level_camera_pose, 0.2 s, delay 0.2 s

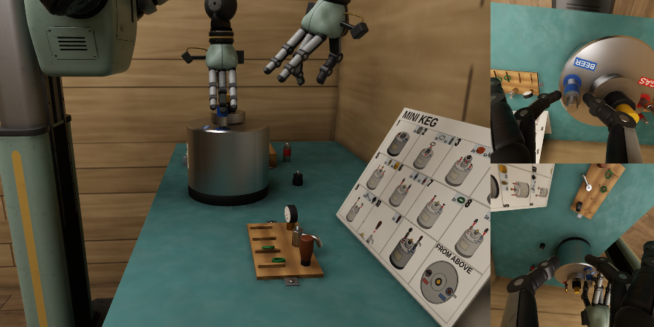R 136 47 809, -19 95 25, -81 0 -59, 39, tips 0 -29 145, 23 102 129, 0 27 147, -23 100 131. L -56 127 975, 0 100 -1, -8 1 100, 33, tips 0 26 144, 23 -102 129, 0 -25 147, -23 -101 131. Base. Camera 388, 0 28 96, 100 0 0
R534512452481595525419500441039t500500500i500500500m500500500r500500500 L486532494500600499492501600033t500500500i500500500m500500500r500500500 B500500500

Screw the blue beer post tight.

R534512452481595525419500441038r500503497 L486532494501600499424501565023t500496501i500501500m500506500r500498498
